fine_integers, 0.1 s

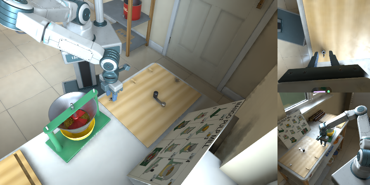R 502 47 39, 0 0 -100, 93 38 0, 36. Base. Camera 1032 -101 724, -57 32 -76, 39 92 9
50202,4667,3944,17519,26062,1,3619,0,0,0

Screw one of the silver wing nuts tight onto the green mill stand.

50201,4666,2535,17496,26039,57,3619,-4,-4,-3
